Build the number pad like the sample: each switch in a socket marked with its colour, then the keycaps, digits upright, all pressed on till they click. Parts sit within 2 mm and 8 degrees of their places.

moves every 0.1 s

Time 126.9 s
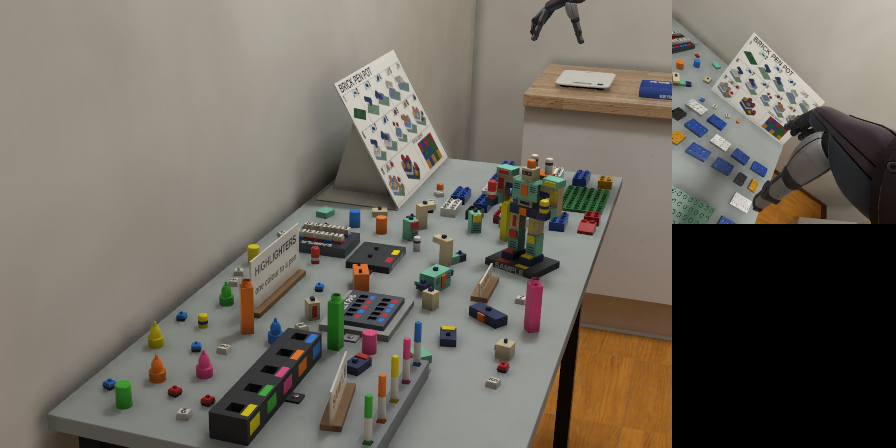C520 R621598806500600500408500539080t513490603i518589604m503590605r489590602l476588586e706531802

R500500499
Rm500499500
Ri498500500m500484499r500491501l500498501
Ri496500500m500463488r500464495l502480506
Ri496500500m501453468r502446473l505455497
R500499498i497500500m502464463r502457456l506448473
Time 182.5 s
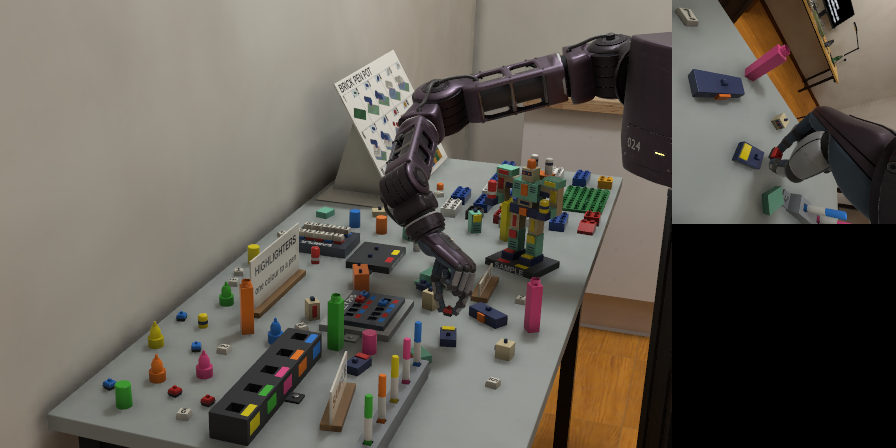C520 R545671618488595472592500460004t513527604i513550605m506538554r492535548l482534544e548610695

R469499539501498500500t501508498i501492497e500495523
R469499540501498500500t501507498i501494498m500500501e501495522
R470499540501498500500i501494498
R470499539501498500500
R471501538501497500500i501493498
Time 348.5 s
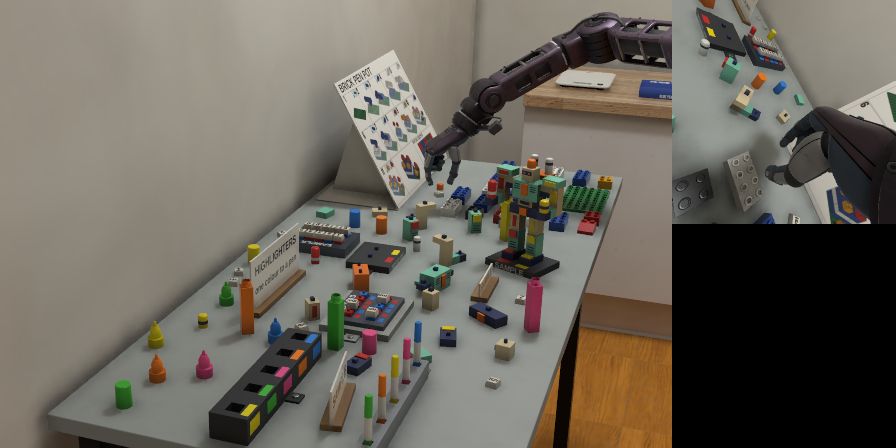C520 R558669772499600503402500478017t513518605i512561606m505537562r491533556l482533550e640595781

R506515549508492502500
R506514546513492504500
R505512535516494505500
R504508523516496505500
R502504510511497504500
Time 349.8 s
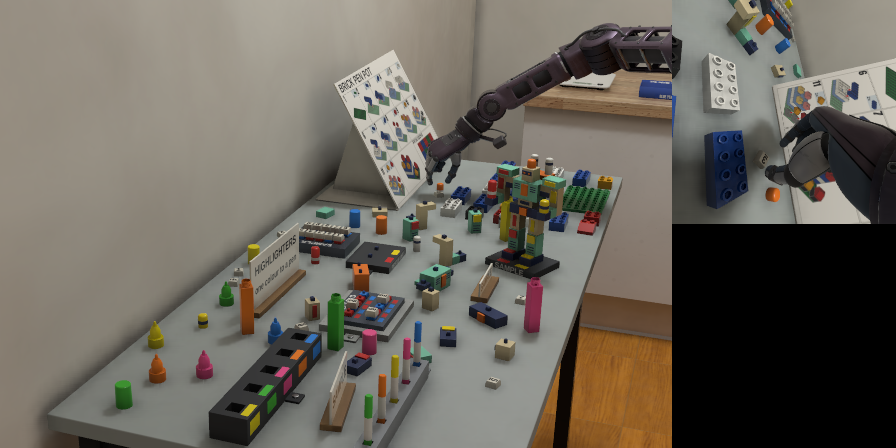C520 R560676795490596528406500466017t513518605i512561606m505537562r491533556l482533550e642600782

hold
hold
R501506501
R501513503500500499500
R501516502
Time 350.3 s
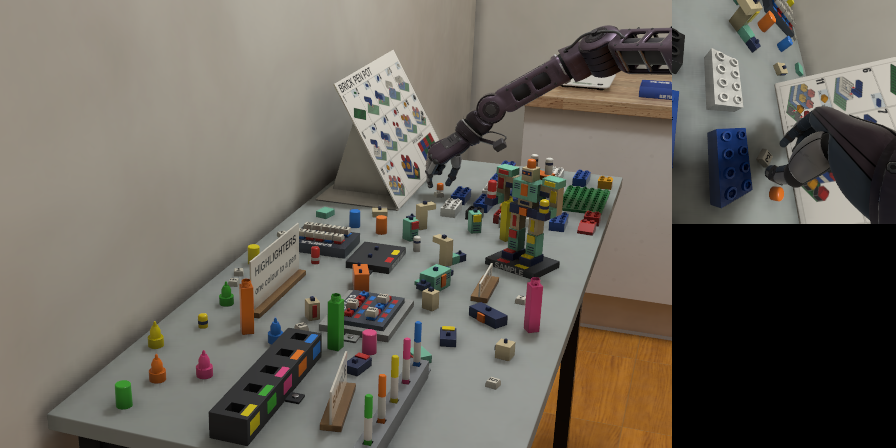C520 R560678795490596528406500466017t513518605i512561606m505537562r491533556l482533550e641602781

R500513500
R501508498
R501504498
hold
hold
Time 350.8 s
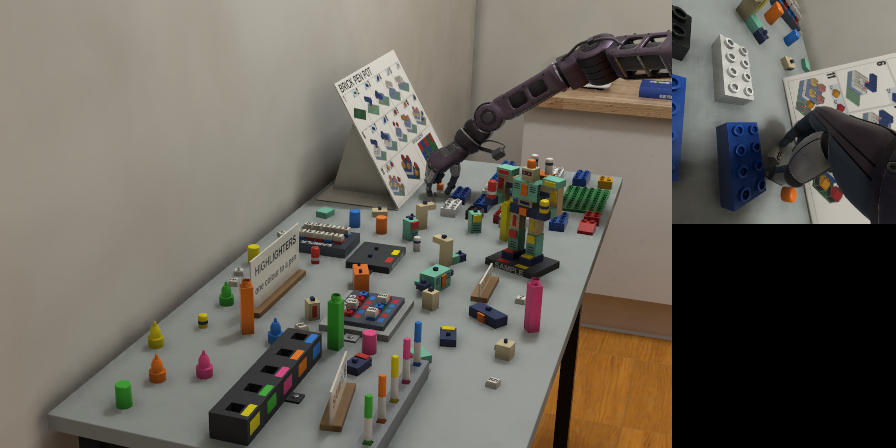C520 R560683796491596528406501466017t513518605i512560606m505537562r491533556l482533550e640605779

hold
Ri501499499
Rt500506500i501493500
hold
Rt500506500i500495500
R501500499t500505500i500493500
Rt500505500i501493500
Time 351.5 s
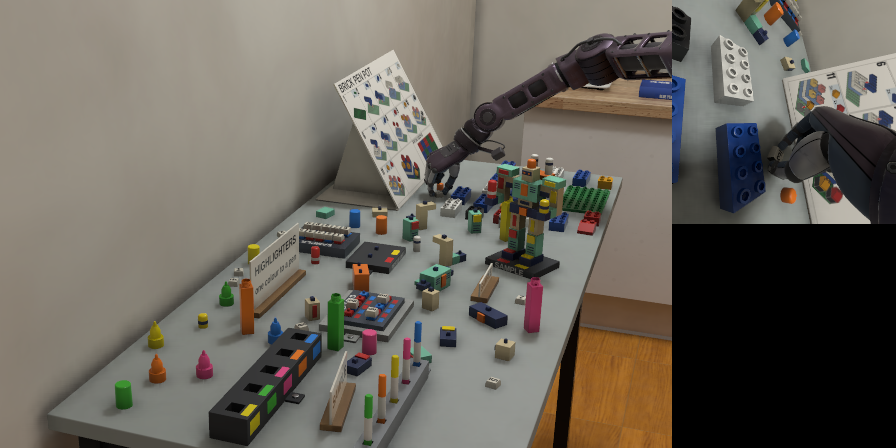C520 R560683796490596528406500466008t513525605i513555606m505537562r491533556l482533550e640605779

Rt500506500i501493500
Rt500502499i501495498
Rt500507497i501489496r500500499l501500499
Rt501513495i502485494m500500497r500500497l501500498
Rt502517494i503484494
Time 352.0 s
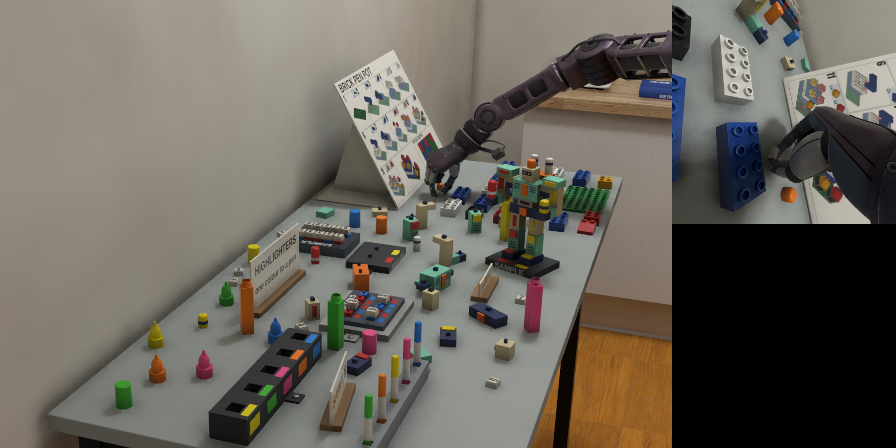C520 R560683796490596528406500466005t512526604i513551605m505537562r491533555l482533549e640605779

R501498499l501500498
R501494499m500500497r500500498l501500498
R503487495500497500500t502513496i502487496r500500498e504490505
R506478489500490500500t501509498i500491498m500500497r500500498l500500498e511486509
R511474483500481500500t501507498i500492498r500500498l500500498e517489512
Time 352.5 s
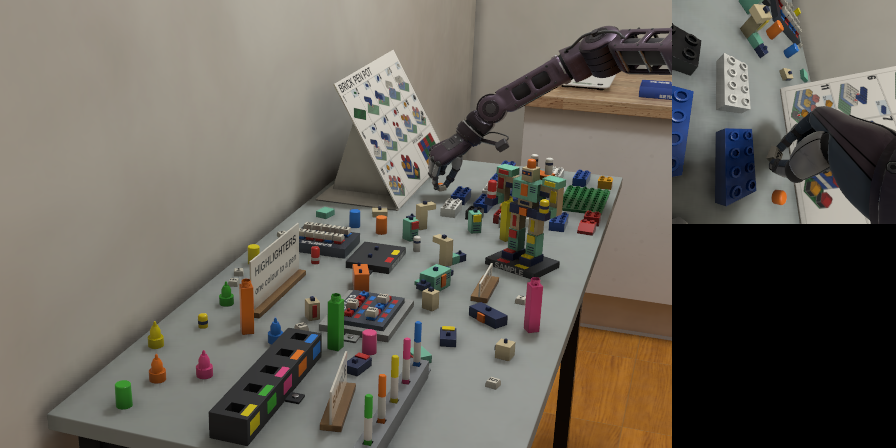C520 R561677793488596527410501457004t513527604i513551606m505537557r492533551l482533546e642601782

R515475478500474500500t501508498m500500498r500500498e520490511
R518479474499470500500t502510497i502490496m500500498r500501498l500501498
R518482472499468500500t502512497i502488496m500500498
R518485472500467500500t502513496i502487495m500500498
R518485472500467500500t501515495i502486495m500501498r500501499l500501499
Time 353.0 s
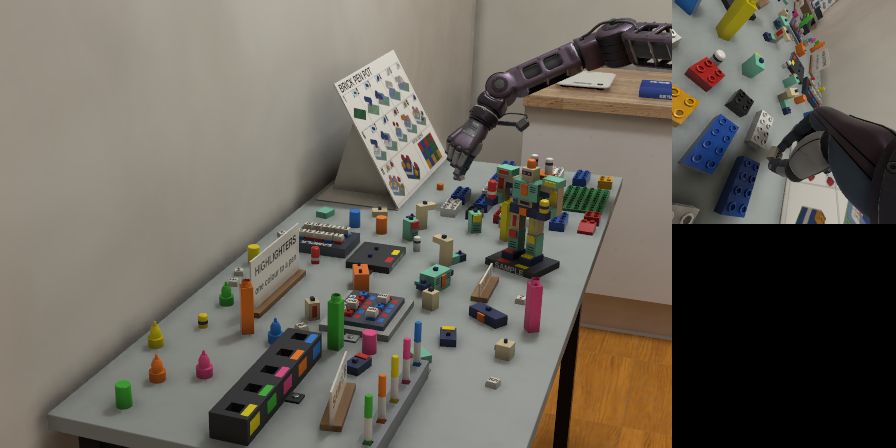C520 R569668781477596518441501419004t513527605i513551606m505537554r492534549l482534544e650597786

R518486472499467500500t502516494i503484494
R517488472499467500500r500501499
R517490472499467500500r500501499l500501499
R517492471500467499500
R515494475500470499500
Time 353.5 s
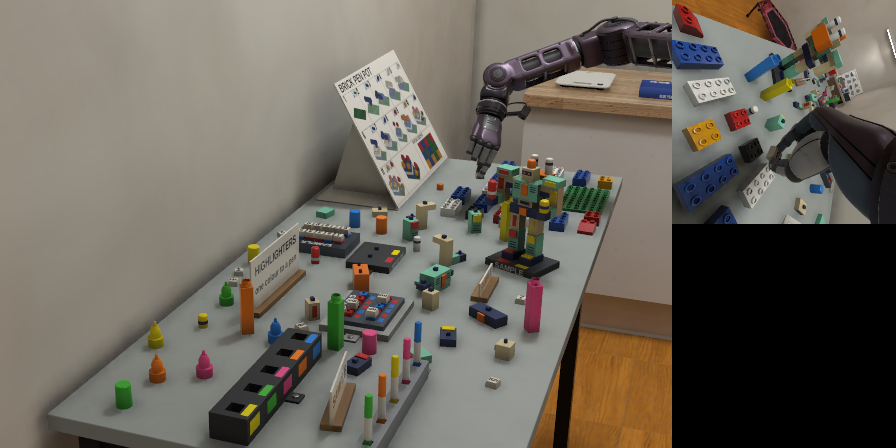C520 R578662767471596501497500400004t513528604i514551606m505538553r492535548l482535543e650597786

R512496481500477500500
R508498487499485500500
Rt501510497i500488496r500501499
Rt501506499i500492498r500501500
Rm500499501l501499501
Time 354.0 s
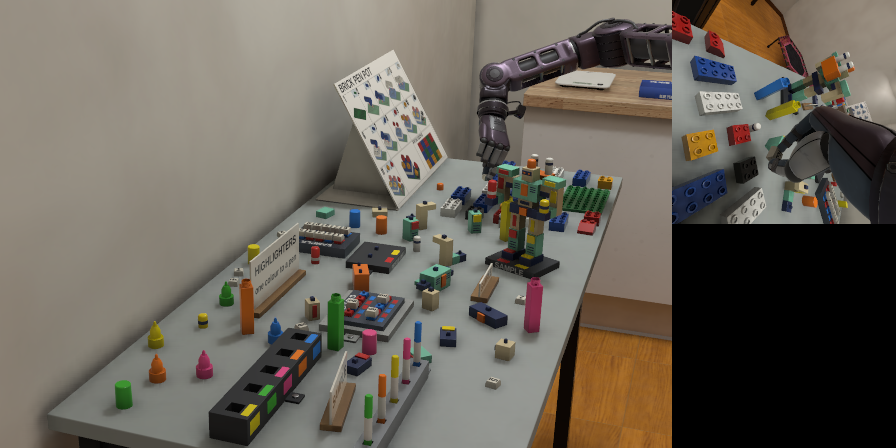C520 R581661761472596494521500402005t514527605i513551606m505538553r492536547l482535542e648597785

Rt501507498r500500501
Rt501508498m500499502
hold
R500500500
hold
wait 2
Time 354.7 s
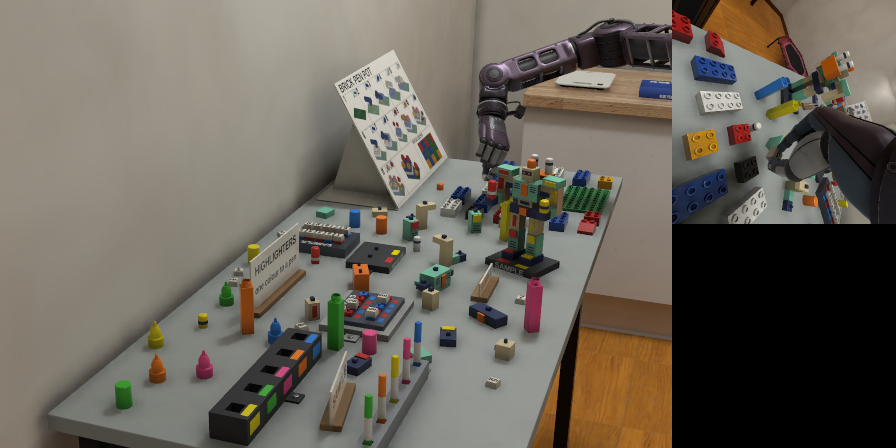C520 R581662761472596494520499402004t514527605i513551606m505537554r492536548l482534543e648597785

B503501503
B511502511
B522505524
B534508537
B544511547
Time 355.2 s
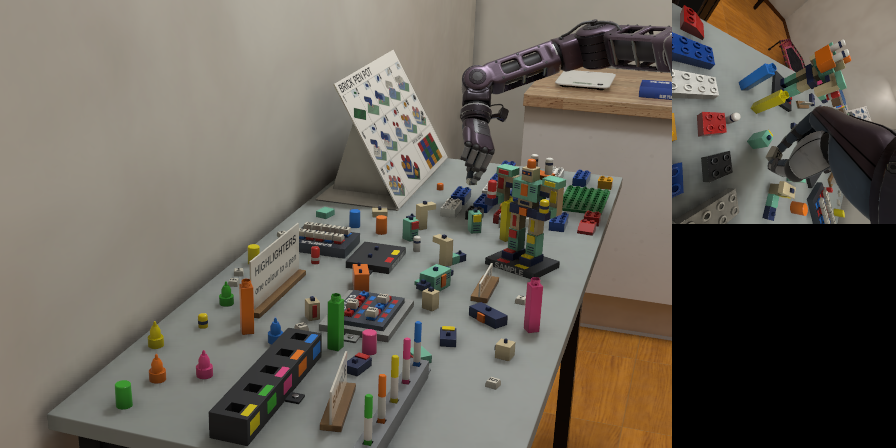C520 R568661750472596491527499404004t514527605i513551606m505537555r492536548l482534543e633598778

B552513555
B558515562
B562516566
B563517568
B562517568
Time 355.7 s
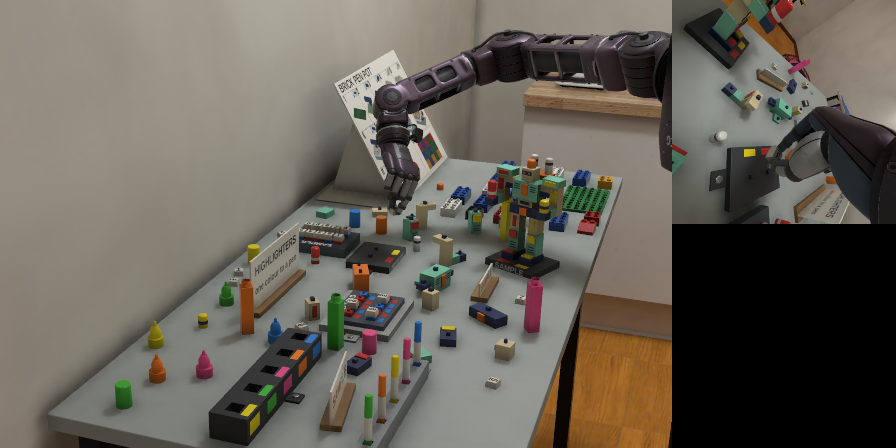C520 R530661707474596486546499411004t514527605i513551606m505537555r492536548l482534543e583597744

B558516564
B553514558
B546511549
B536509539
Rt499508498r500499501l500500501 B525506527
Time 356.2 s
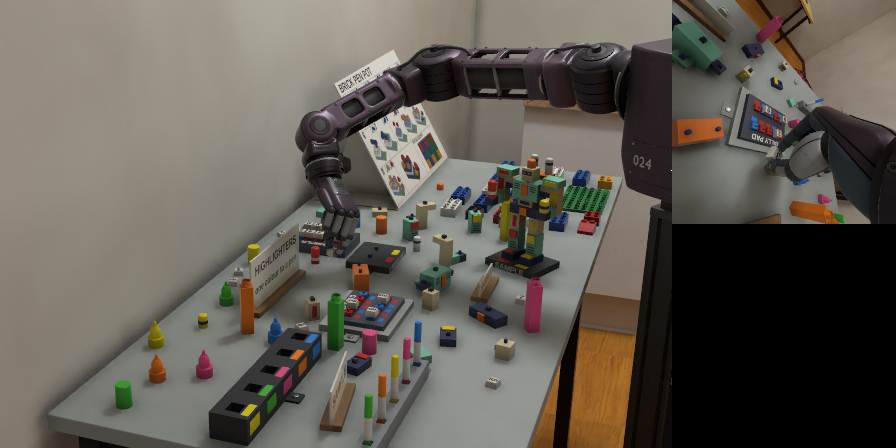C520 R500662652479596481565500424004t514527605i513551606m505537555r492536548l482534543e547597706

B513503514
hold
hold
hold
hold
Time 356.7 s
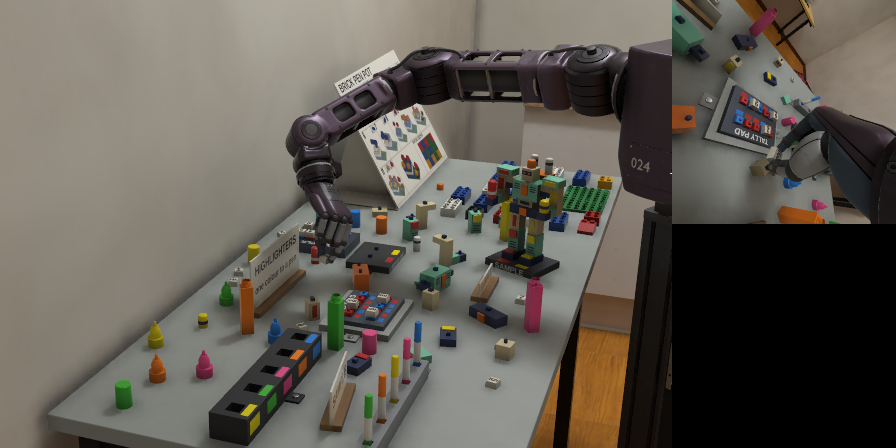C520 R498661647479596480567499426004t512527605i513551606m505537555r492535549l482534544e544597701

hold
hold
Rt502508498
hold
hold
